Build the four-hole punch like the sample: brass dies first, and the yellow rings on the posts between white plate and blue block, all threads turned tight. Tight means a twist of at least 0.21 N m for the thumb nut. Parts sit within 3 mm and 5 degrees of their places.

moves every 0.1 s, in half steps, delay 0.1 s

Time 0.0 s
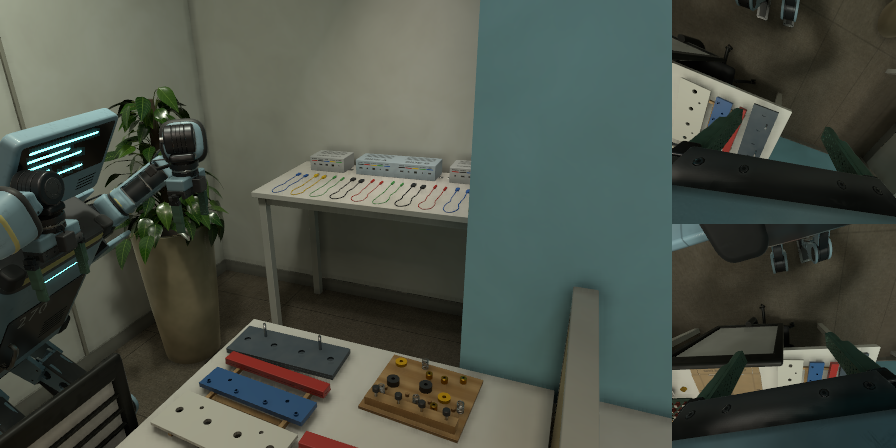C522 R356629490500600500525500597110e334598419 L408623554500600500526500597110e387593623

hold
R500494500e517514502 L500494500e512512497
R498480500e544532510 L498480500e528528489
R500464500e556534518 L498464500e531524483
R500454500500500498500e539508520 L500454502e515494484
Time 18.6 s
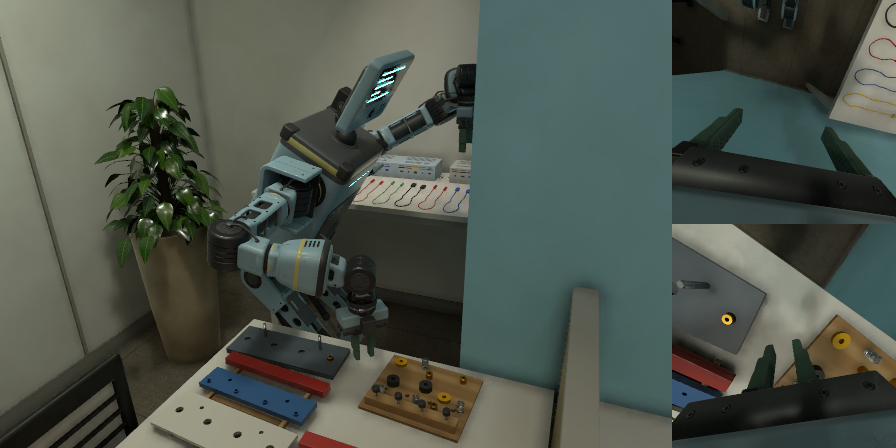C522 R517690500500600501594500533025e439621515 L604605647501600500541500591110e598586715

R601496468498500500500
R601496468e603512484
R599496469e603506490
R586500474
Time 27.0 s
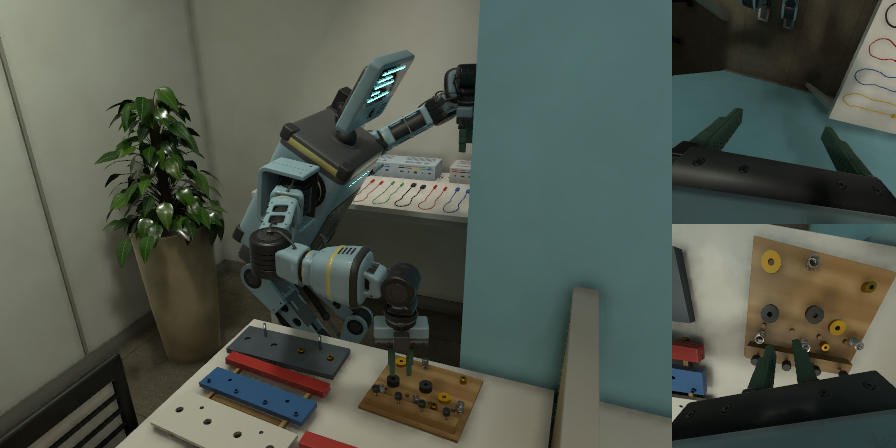C522 R535683474500600501600501491024e464624510 L604605647501600500541500591110e597586715

R569506451500514500500
R548510466498510499500
R526508478
hold
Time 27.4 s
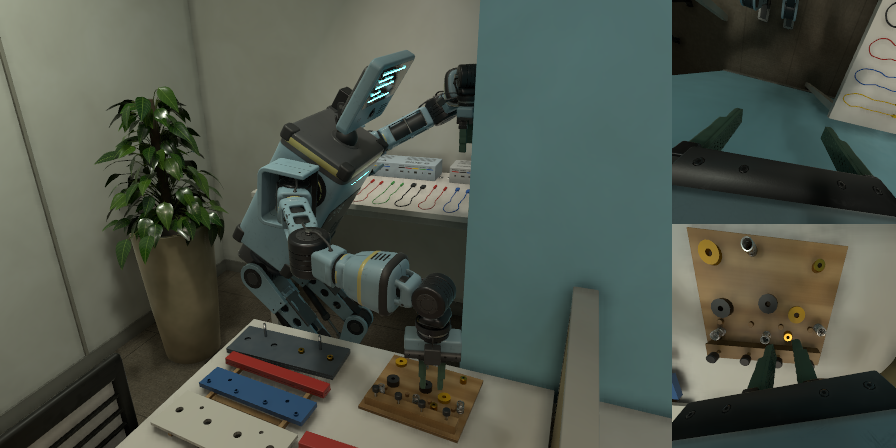C522 R548685465500600500598500481024e485625511 L604605647500600500541500591110e597586715

R501500496500500500500
hold
hold
hold
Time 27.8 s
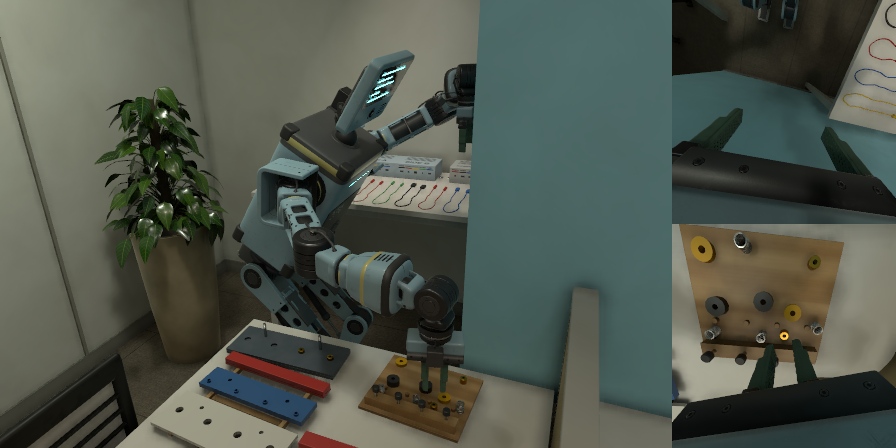C522 R549685464500600500598500481024e488626511 L604605647500600500541500591110e597586715

R500514500
R500528500
R502538500
R500542500
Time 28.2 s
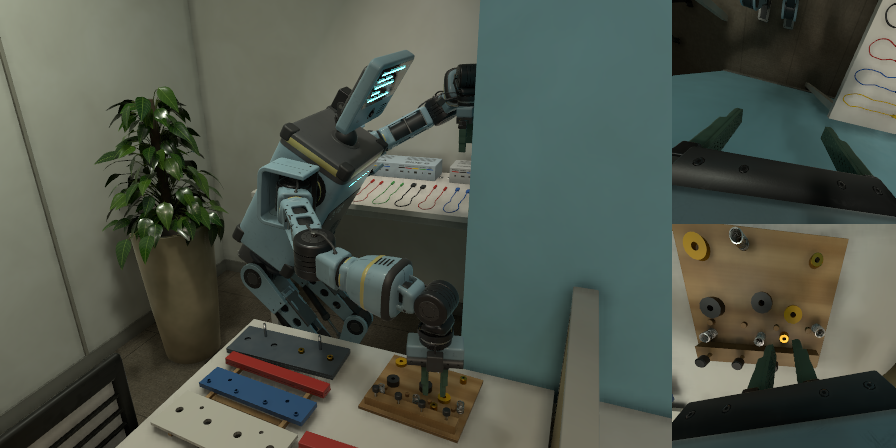C522 R549689464500600500598500481024e488627512 L604605647500600500541500591110e597586715

R500540502
R500532500
R502518500
hold
